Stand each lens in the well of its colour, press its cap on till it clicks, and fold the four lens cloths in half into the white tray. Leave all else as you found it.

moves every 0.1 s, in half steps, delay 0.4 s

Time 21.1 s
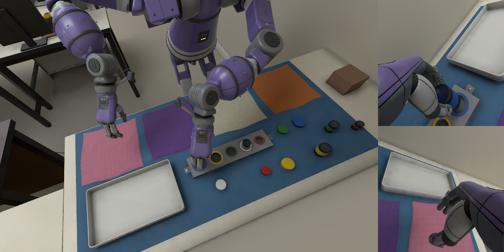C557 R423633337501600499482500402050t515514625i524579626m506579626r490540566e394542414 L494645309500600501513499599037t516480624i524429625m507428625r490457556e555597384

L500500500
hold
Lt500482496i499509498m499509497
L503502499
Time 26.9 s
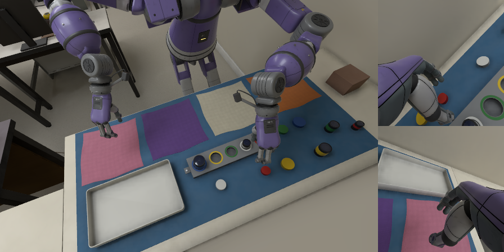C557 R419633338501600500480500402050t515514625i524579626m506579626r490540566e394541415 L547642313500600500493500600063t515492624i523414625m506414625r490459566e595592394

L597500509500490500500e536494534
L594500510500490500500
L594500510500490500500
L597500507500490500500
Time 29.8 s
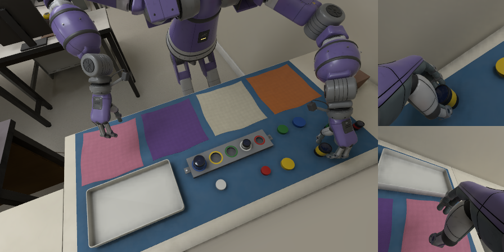C557 R419633338501600500480500402050t515514625i524579626m506579626r490540566e394541415 L610657317500600500466500594041t515482624i523426625m506426625r490459566e615596414

Lt501488498i499505499m500505498r500500497
Lt501483496i499509498m500508497
Lr500500497
Lt501483496i499510498m499509497r500500497
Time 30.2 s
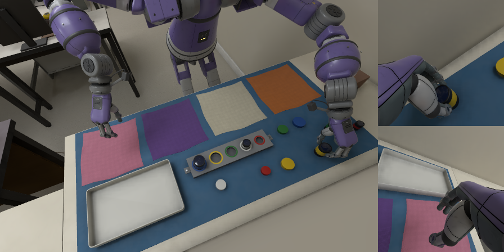C557 R419633338501600500480500402050t515514625i524579626m506579626r490540566e394541415 L610657317500600500466500594036t515480625i524428626m506429626r490459566e615596414

hold
Lr500500497
Lr500500497
L500494500
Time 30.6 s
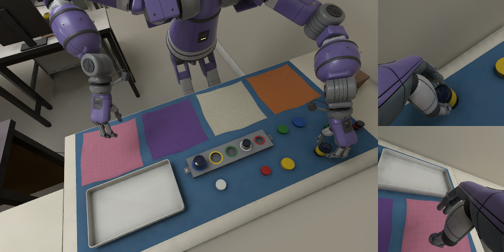C557 R419633338501600500480500402050t515514625i524579626m506579626r490540566e394541415 L610657317500600500466500594033t515478624i524429625m507429625r490459563e615596414

L500486500500502500500r500499497
L500472500500504500500
L500462500
L498450499500504500500r500499499
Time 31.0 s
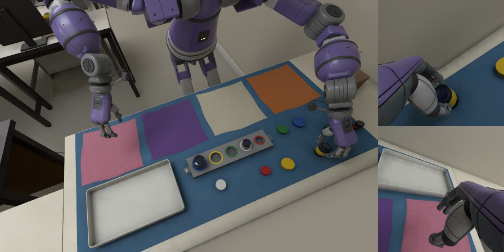C557 R419633338501600500480500402050t515514625i524579626m506579626r490540566e394541415 L610657317500600500466500594033t515478624i524430625m506430625r490459559e615596414

L492440498500506500500
L474440498500506500500e506470496
L445448497500508500500
L425468498500508500500
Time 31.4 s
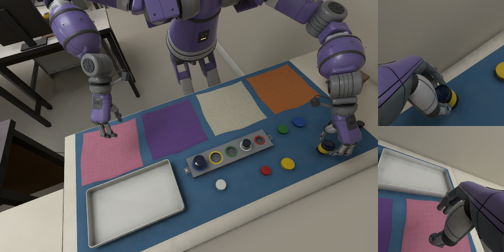C557 R419633338501600500480500402050t515514625i524579626m506579626r490540566e394541415 L610651317500600500467500595033t515478624i524430625m506430625r490458557e616594414

L411484497500510500500
L410496497502510501500
L408500496502508501500e477500470
L408500496500508500500e475498469
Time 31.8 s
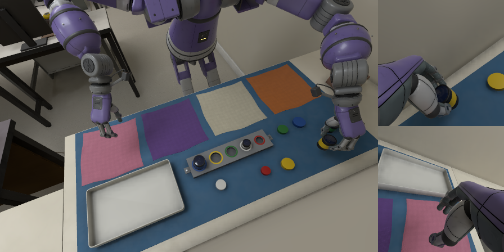C557 R419633338501600500480500402050t515514625i524579626m506579626r490540566e394541415 L605641317500600500472500596033t515478624i524430625m506430625r490458556e617589414

L407500497500508500500
L410500497500510500500
L407500497500510500500
L410500497500508500500
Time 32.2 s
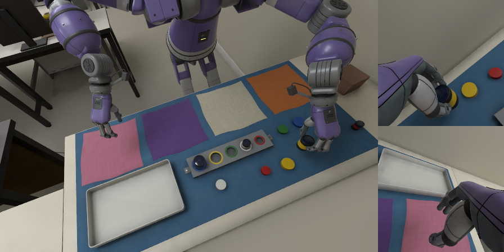C557 R419633338501600500480500402050t515514625i524579626m506579626r490540566e394541415 L584639317500600500478500598033t515478624i524430625m506430625r490458556e613590409

L407500497502508501500e460500464
L408498496500508500500e457498465
L408498496500510500500e455500466
L407500497500510500500e450502466
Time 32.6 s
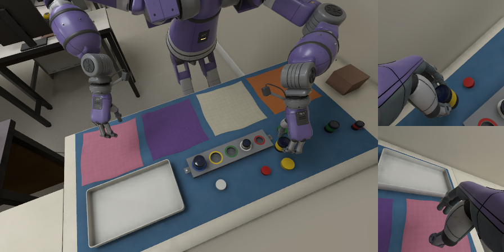C557 R419633338501600500480500402050t515514625i524579626m506579626r490540566e394541415 L565639316500600500485500599033t515478624i524430625m506430625r490458556e607591403

L410500497500508500500e448500466
L410498497499508502500
L407498497499508502500
L410502497500508500500
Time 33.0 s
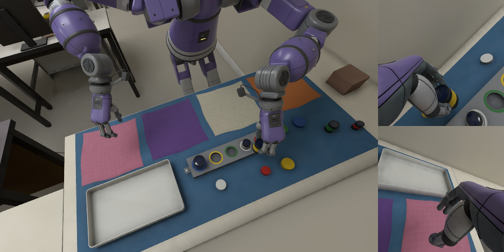C557 R419633338501600500480500402050t515514625i524579626m506579626r490540566e394541416 L545639316500600500491500600033t515478624i524430625m506430625r490458556e598591396

L408506496500508500500
L419518497500508500500
L440534499498508499500e456512489
L467544499498506499500
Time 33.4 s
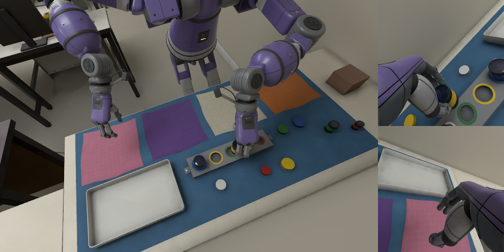C557 R419633338501600500480500402050t515514625i524579626m506579626r490540566e394541415 L527639316500600500497500600033t515478624i524430625m506430625r490458556e586591389

L487544500499506502500
L497536501t502483496i498510498m501508498r499499500
L500526500500502500500
L500516500500502500500
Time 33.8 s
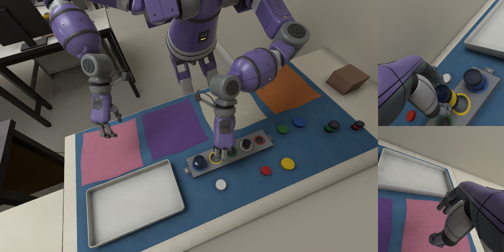C557 R419633338501600500480500402050t515514625i524579626m506579626r490540566e394541415 L513643315500600500502500600033t515478624i524430625m506430625r490458556e574593385

hold
hold
hold
L500500500
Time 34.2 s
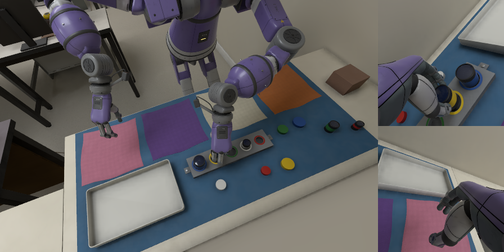C557 R419633338501600500480500402050t515514625i524579626m506579626r490540566e394541416 L511651315500600500505500600033t515478624i523430625m506430625r489457556e572597386

L500504500
L500508500
L498508499
L498508499
L500508500
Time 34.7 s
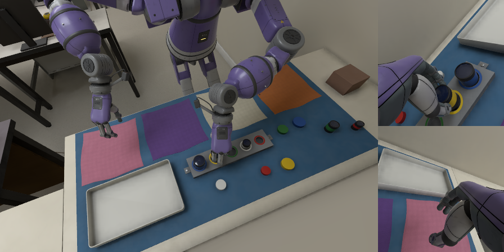C557 R419633338501600500480500402050t515514625i524579626m506579626r490540566e394541416 L511651315500600500505500600033t515478624i523430625m507430625r489457556e573598386

L500508500
L500508500
L500508500
L500508500
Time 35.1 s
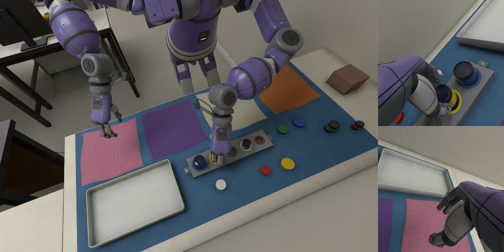C557 R419633338501600500480500402050t515514625i524579626m506579626r490540566e394541416 L511653315500600500505500600033t515478624i523430625m507430625r489457556e572599386

L500508500
L500508500
L500506500
hold
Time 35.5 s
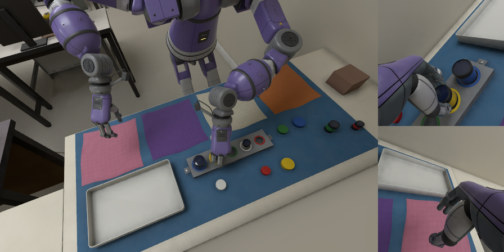C557 R419633338501600500480500402050t515514625i524579626m506579626r490540566e394541416 L511655315500600500505500600033t515478624i523430625m507430625r489457556e572600387

L500500500
hold
hold
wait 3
Lt501491498i499505499m500504499
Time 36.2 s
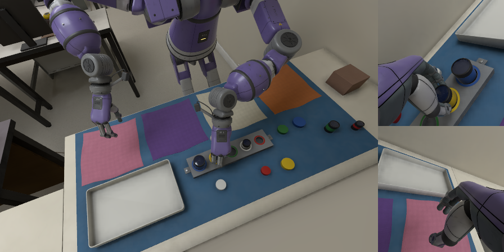C557 R419633338501600500480500402050t515514625i524579626m506579626r490540566e394541415 L511656315500600500505500600034t515479624i523429626m506430625r489457556e572600387

Lt500499500i500500501m500501500
Lt500501500i500499500m500499500
Lt500501500i500498500m500498500
Lt500502500i500498499m500498500
Lt500502500i500497500m500497500
Lt500508500i500492500m500491500r500502504
Li500491500m500490500r501503506
Lm500493500r501503507
Lr500501505
Lr500500504
hold
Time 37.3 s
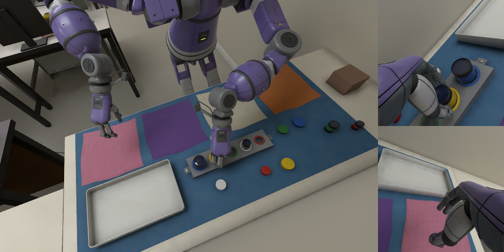C557 R419633338501600500480500402050t515514625i524579626m506579626r490540566e394541416 L511656315500600500505500600047t515485624i523422626m507422626r489458558e572600387

hold
hold
L500490500t500502500i500498500m500498500
L500478500500498500500
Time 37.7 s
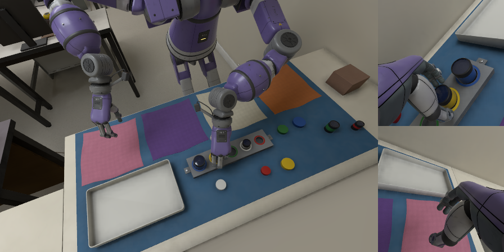C557 R419633338501600500480500402050t515514625i524579626m506579626r490540566e394541416 L511656315500600500505500600056t515489624i523418625m507418625r490460565e572600387

L502464501500496500500
L504454500500494500500
L518448505501494498500
L538448508501494498500
L566464516500492500500e560480515
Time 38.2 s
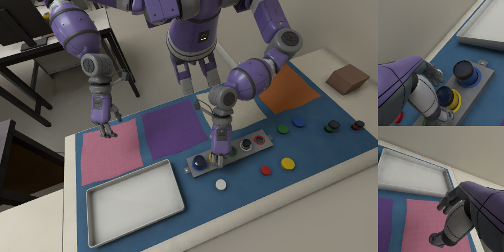C557 R419633338501600500480500402050t515514625i524579626m506579626r490540566e394541416 L511653315500600500504500600059t515490624i524416625m507416625r490460566e572600386

L586482521500490500500e575488525
L598496523500490500500e579496534
L598500523502490501500e575500538
L596498522502490501500e570498543
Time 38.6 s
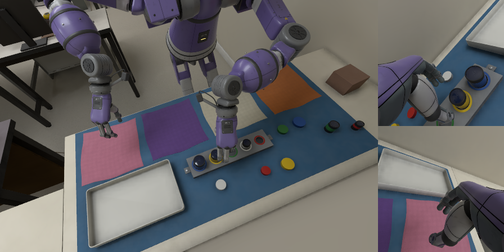C557 R419633338501600500480500402050t515514625i524579626m506579626r490540566e394541416 L516643316500600500500500600059t515490624i524416625m507416625r490460566e576595386

L599502526502490501500e568498546
L596500524500490500500
L598502523501490498500
L598500523501490498500
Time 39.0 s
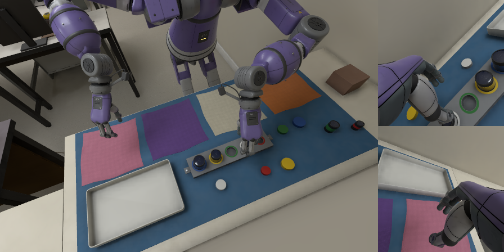C557 R419633338501600500480500402050t515514625i524579626m506579626r490540566e394541416 L533641320500600499494501600059t515490624i524416625m507416625r490460566e591594392

L600500524500490500500
L597500525500490500500e551488553
L596500524502490501500
L598500523502490501500
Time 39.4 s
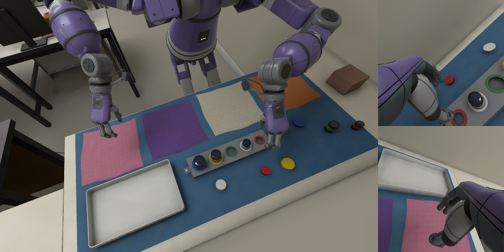C557 R419633338501600500480500402050t515514625i524579626m506579626r490540566e394541415 L556642325500600500486500599059t515490624i524416625m507416625r490460566e605594402

L596500522500490500500
L600500524501488498500
L597500525500490500500e529486553
L600500524500490500500e527484552
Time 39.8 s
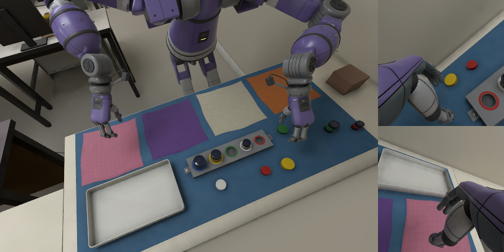C557 R419633338501600500480500402050t515514625i524579626m506579626r490540566e395541416 L577642330500600500478500598059t515490624i524416625m507416625r490460566e616592414

L598500523500490500500e523488548
L600502524501490498500e519492546
L598500523500490500500e516494544
L592512522500490500500e511496535
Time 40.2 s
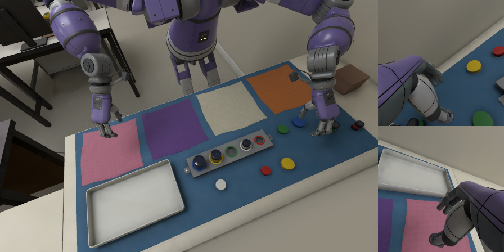C557 R419633338501600500480500402050t515514625i524579626m506579626r490540566e394541416 L597641335500600500471500596059t515490624i524416625m507416625r490460566e623591425

L587526522500490500500e509502531
L562544516500490500500e503510517
L534556508500492500500e497518505
L512556504500494500500e496520495
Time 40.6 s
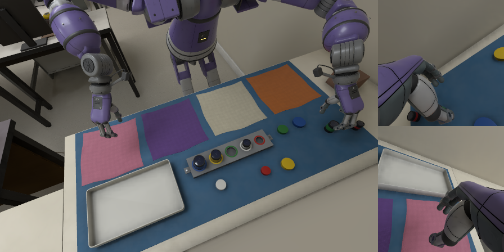C557 R419633338501600500480500402050t515514625i524579626m506579626r490540566e394541416 L617642339500600500465500594059t515490624i524416625m507416625r490460566e628588434

L502550501
L500536500499496497500
L500524500
L500512500
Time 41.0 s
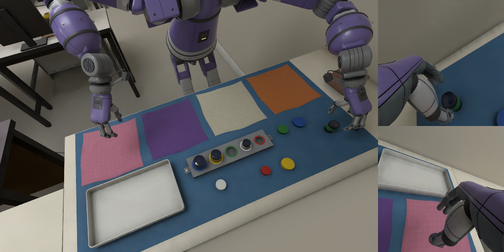C557 R419633338501600500480500402050t515514625i524579626m506579626r490540566e394541415 L629651342499600500459499591059t515490624i524416625m507416625r490460566e628590438

hold
hold
Lt500497500i500503500m500503500
Lt500494500i500505500m500505500
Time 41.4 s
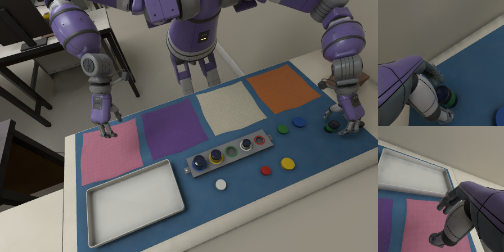C557 R419633338501600500480500402050t515514625i524579626m506579626r490540566e394541416 L629658342500600500457500590059t515490624i524416625m507416625r490460566e628593437

Lm500505500
Lt500495500i500505500m500505500
Lt500496500i500505500m500505500
Lt500496500i500505500m500505500
Lt500496500i500505500m500505500
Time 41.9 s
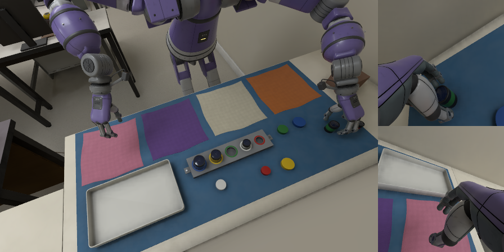C557 R419633338501600500480500402050t515514625i524579626m506579626r490540566e394541416 L629658342500600500457500590052t515487624i523419625m507420625r490460566e627594437

Lt500496500i500505500m500505500
Lt500496500i500505500m500505500
Lt500496500i500505500m500505500
Lt500496500i500505500m500505500
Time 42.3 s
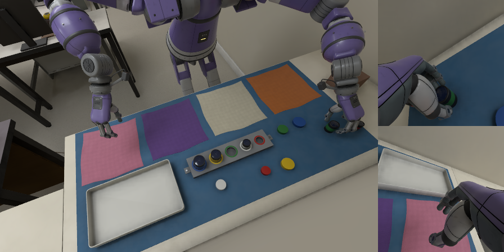C557 R419633338501600500480500402050t515514625i524579626m506579626r490540566e394541416 L629658342500600500457500590041t515482624i523425625m507426625r490460566e627594437

Lt499496500i500501500m500501500
Lt500494499i500503499m500503499
Lt501488497i499505498m500506497r500500497
Lt501483495i499509497m499509496
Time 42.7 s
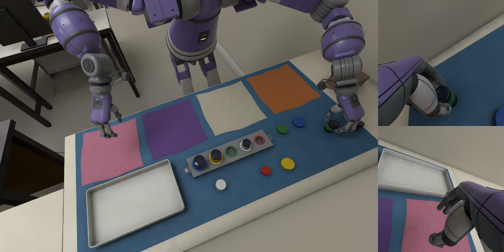C557 R419633338501600500480500402050t515514625i524579626m506579626r490540566e394541416 L629658342500600500457500590032t516478624i524430626m506431626r490460566e627594437

Li499508498r500500497
L500500500t501483496i499509498m499509497r500500497
hold
Lr500500497
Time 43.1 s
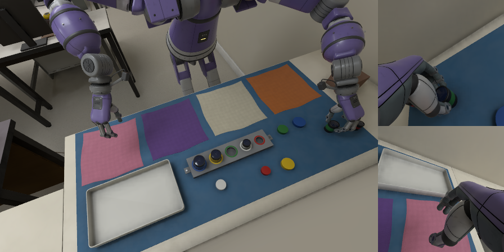C557 R419633338501600500480500402050t515514625i524579626m506579626r490540566e394541416 L629658342500600500457500590029t515476624i524432625m507432625r490460564e627594437

L500498500
L500490500r500499497
L500480500
L500466500500502500500
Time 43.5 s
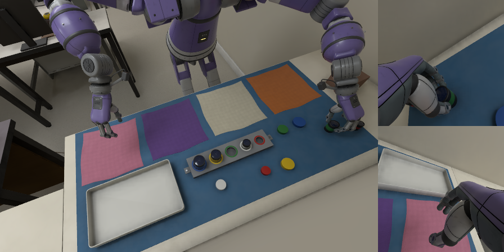C557 R419633338501600500480500402050t515514625i524579626m506579626r490540566e394541416 L629658342500600500457500590028t515476624i524432625m506433625r490460561e627594437

L498454499500504500500r500499498
L494442499499506502500
L484438496500506500500
L458444490500508500500
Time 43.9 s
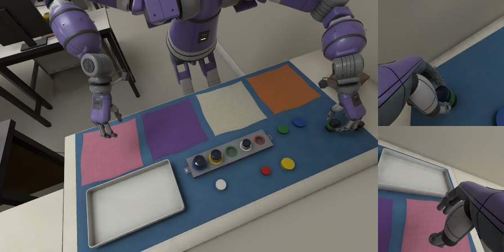C557 R419633338501600500480500402050t515514625i524579626m506579626r490540566e394541416 L629656342500600500457500590028t515476624i524432625m505433625r490459558e628593438

L430460482502508501500e496486478
L412478480502510501500e492492467
L405492479500510500500e488500462
L403500480500508500500
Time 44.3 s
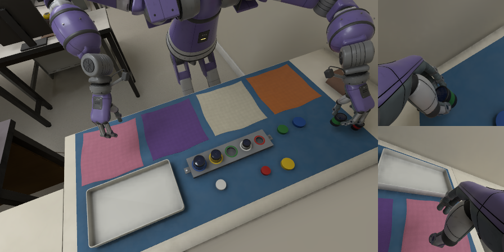C557 R419633338501600500480500402050t515514625i524579626m506579626r490540566e394541416 L626644342500600500461500592028t515476624i524432625m505433625r490458556e629589439

L405498479500508500500
L407502480500508500500
L405500479500510500500
L405500479500510500500e473506448
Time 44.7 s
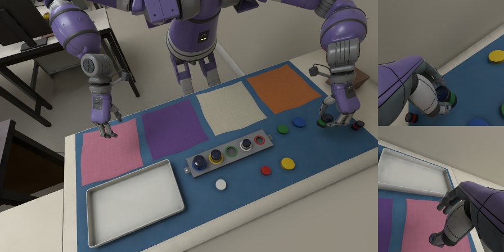C557 R419633338501600500480500402050t515514625i524579626m506579626r490540566e394541415 L608640338500600500467500594028t515476624i524432625m505433625r490458556e627588433

L405500479500510500500e469502446
L405500479499508502500e466504447
L407498480499508502500
L405500479500508500500
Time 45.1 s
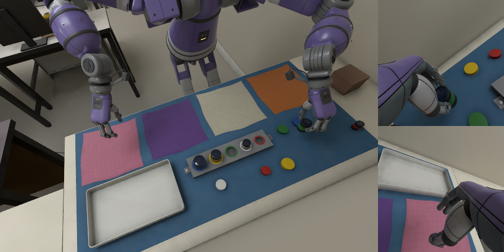C557 R419633338501600500480500402050t515514625i524579626m506579626r490540566e394541415 L589640334500600500473500596028t515476624i524432625m505433625r490458556e623590424

L407500480500508500500m501508498r500499500
L403500480500510500500
L407498480500510500500e448500449
L405498479500508500500e443498449
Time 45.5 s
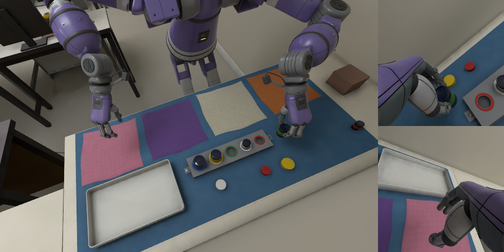C557 R419633338501600500480500402050t515514625i524579626m506579626r490540566e394541415 L570640330500600500479500598028t515476624i524432625m505433625r490458556e616592413

L407500480500508500500e440500451
L404504480500510500500e436504454
L410508479500508500500e435506460
L428524483499508502500e445514472
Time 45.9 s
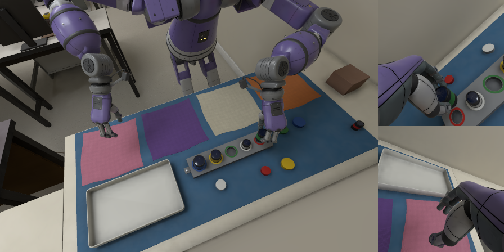C557 R419633338501600500480500402050t515514625i524579626m506579626r490540566e394541415 L550640326500600500485500599028t515476624i524432625m507433625r490457556e605593402

L452538489499506502500e463520485
L475548496500506500500e478524495
L491542500e490520502
L500532500498504499500
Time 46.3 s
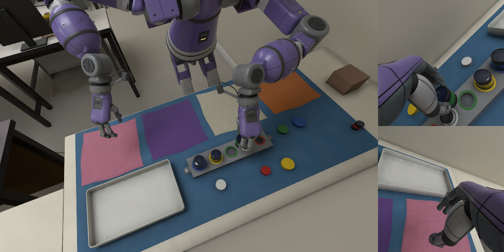C557 R419633338501600500480500402050t515514625i524579626m506579626r490540566e394541416 L533641322500600501490499600028t515476624i524432625m507433626r490457556e591594392

L500522500
L500510500
L500504500
hold
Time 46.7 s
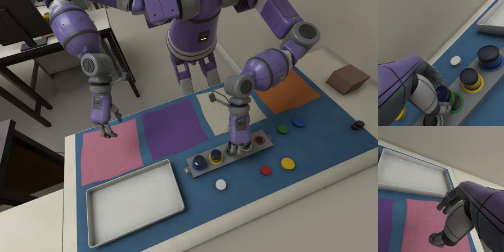C557 R419633338501600500480500402050t515514625i524579626m506579626r490540566e394541416 L526649321500600501494499600028t515476624i524432625m507433626r490457556e586598391

hold
L500502500
L500506500
L500508500
L500508500
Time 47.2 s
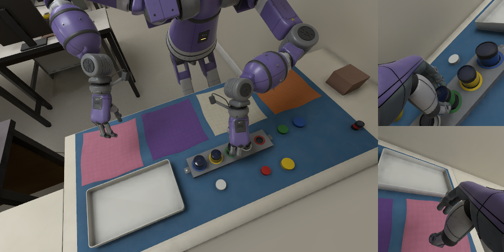C557 R419633338501600500480500402050t515514625i524579626m506579626r490540566e394541416 L526652321500600500495500600028t515476624i524432625m507433626r490457556e586599391

L500508500
L500508500
L500508500
L500508500
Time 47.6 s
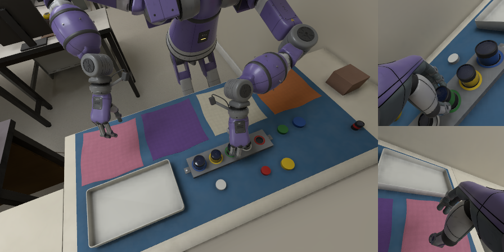C557 R419633338501600500480500402050t515514625i524579626m506579626r490540566e394541416 L526654321500600500495500600028t515476624i524432625m507433626r490457556e586600391

L500508500
L500506500
L500508500
L500508500
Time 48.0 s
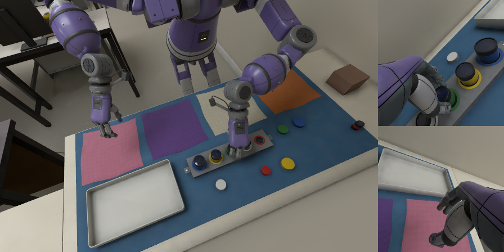C557 R419633338501600500480500402050t515514625i524579626m506579626r490540566e394541416 L526656321500600500495500600028t515476624i524432625m507433626r490457556e585601392

L500506500
L500506500
L500500500t502483496
hold
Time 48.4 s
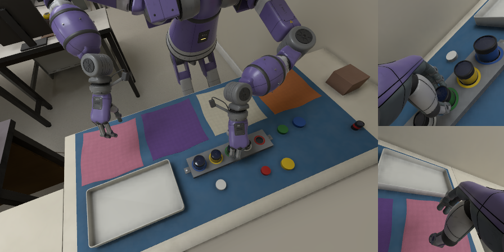C557 R419633338501600500480500402050t515514625i524579626m506579626r490540566e394541416 L526657321500600500495500600028t515476624i524432625m507433625r490457556e585602392

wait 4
Lt501490498i499505499m500505498
Lt500499500i500501500m500501500
Lt500501500i500499500m500499500
Lt500501500i500498500m500498500
Lt500502500i500498500m500498500
Lt500502500i500497500m500497500
Lt500508500i500492500m500491500r500501503
Lt500508500i500491500m500490500r500502506
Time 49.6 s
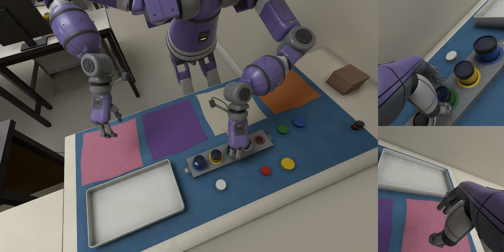C557 R419633338501600500480500402050t515514625i524579626m506579626r490540566e394541416 L526657321500600500495500600031t516478624i524431625m507431626r490457556e585602392

Lr500503507
Lr500502506
Lr500501504
Li500499500r500500503
hold
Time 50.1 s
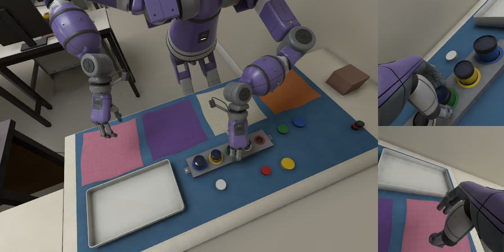C557 R419633338501600500480500402050t515514625i524579626m506579626r490540566e394541416 L526657321500600500495500600046t515484624i524423625m507423626r490458559e585602392

hold
L500490500t500499500
L500478500500498500500
L500464500500496500500
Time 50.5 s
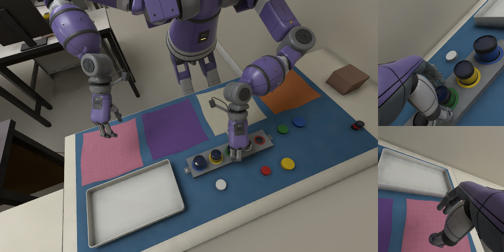C557 R419633338501600500480500402050t515514625i524579626m506579626r490540566e394541416 L526657321500600500495500600052t515487624i524420625m507420626r490460565e585602392

L504454502500494500500
L517444502500494500500
L533444506500492500500
L562460511500492500500e547474517
L584478516502490501500
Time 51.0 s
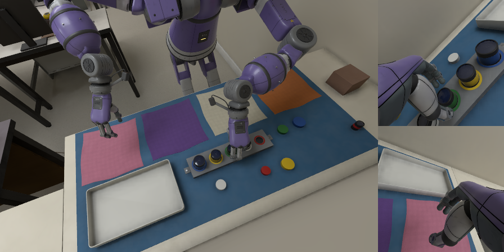C557 R419633338501600500480500402050t515514625i524579626m506579626r490540566e394541416 L526653321500600500494500600051t516486624i524420625m507420626r490460566e585600391

L601492518502490501500
L599498517500490500500
L599500517500490500500e560494549
L598500519500490500500e556490549
